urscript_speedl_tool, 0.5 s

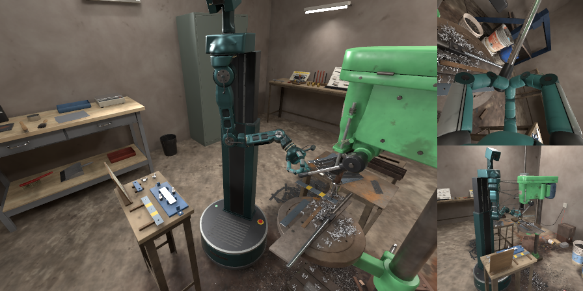R 360 553 735, -3 21 -98, -87 -48 -7, 0, tips 0 -12 131, 7 4 136, -5 3 136. Base. Camera 1503, -2 47 88, 100 4 0

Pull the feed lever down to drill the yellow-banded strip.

speedl(in_tool([-0.003, -0.006, 0.005, 0.00, 0.00, 0.00]), a=5)
rq_move(255)
set_thumb([0.000, -0.012, 0.017])
set_index([0.029, 0.016, 0.033])
set_middle([-0.032, 0.019, 0.034])
set_base([0.000, 0.000, 0.000])
